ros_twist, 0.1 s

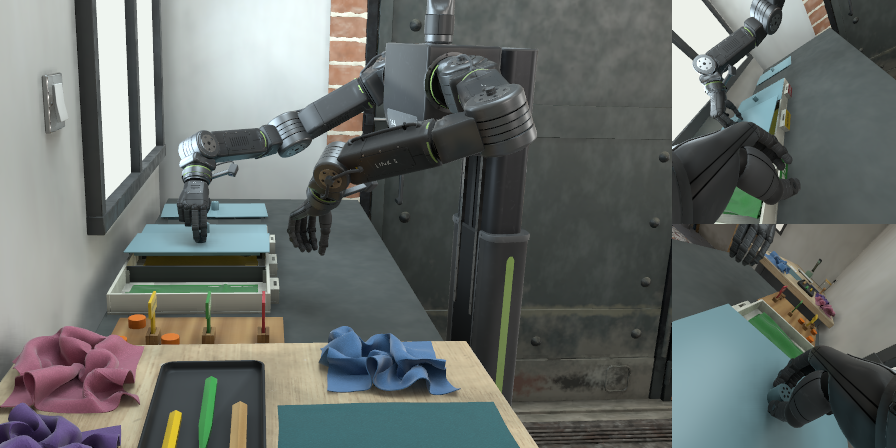R 577 4 82, 0 4 -100, 20 98 4, 14, tips 13 25 104, 20 52 105, 5 52 105, -9 36 47, -19 35 43. L 376 234 112, -8 -3 -100, -32 95 0, 18, tips 13 -24 104, 17 -55 105, 4 -55 105, -11 -55 102, -23 -56 92. Base. Camera 705 1534 501, -26 -93 -25, -96 26 3

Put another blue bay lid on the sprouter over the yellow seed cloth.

right_twist: {linear: {x: -0.001, y: 0.009, z: -0.013}, angular: {x: 0.00, y: 0.00, z: 0.00}}
right_gripper: {position: 0.000}
right_thumb: {thumb_x: 0.000, thumb_y: 0.000, thumb_z: 0.000}
right_index: {index_x: 0.000, index_y: 0.000, index_z: 0.000}
right_middle: {middle_x: 0.000, middle_y: 0.000, middle_z: 0.000}
right_ring: {ring_x: 0.000, ring_y: 0.000, ring_z: 0.000}
right_little: {little_x: 0.000, little_y: 0.000, little_z: 0.000}
left_twist: {linear: {x: 0.000, y: 0.000, z: 0.000}, angular: {x: 0.00, y: 0.00, z: 0.00}}
left_gripper: {position: 0.018}
left_thumb: {thumb_x: 0.000, thumb_y: 0.000, thumb_z: 0.000}
left_index: {index_x: 0.000, index_y: 0.000, index_z: 0.000}
left_middle: {middle_x: 0.000, middle_y: 0.000, middle_z: 0.000}
left_ring: {ring_x: 0.000, ring_y: 0.000, ring_z: 0.000}
left_little: {little_x: 0.000, little_y: 0.000, little_z: 0.000}
cmd_vel: {linear: {x: 0.000, y: 0.000}, angular: {z: 0.00}}
